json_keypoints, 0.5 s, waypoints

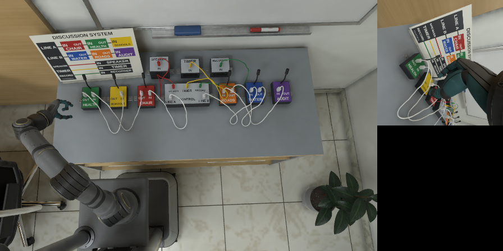R 456 204 194, 4 -49 -87, 100 -3 6, 21, tips 12 16 104, 12 63 105, 5 36 62. Base. Camera 120 -263 1280, 23 -2 -97, -4 -100 2
{"arm": {"points": [451.1, 262.1, 298.6, 435.1, 204.3, 192.6, 476.4, 203.2, 195.0], "thumb": [12.1, 15.6, 104.4], "index": [12.5, 62.7, 105.3], "middle": [5.4, 36.3, 62.3]}, "base": [0.0, 0.0, 0.000]}

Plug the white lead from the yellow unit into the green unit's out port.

{"arm": {"points": [442.1, 262.0, 295.5, 425.0, 204.1, 189.7, 466.7, 202.8, 191.9], "thumb": [12.5, 15.6, 104.1], "index": [12.9, 63.1, 105.0], "middle": [5.4, 36.4, 62.5]}, "base": [0.0, 0.1, 0.000]}
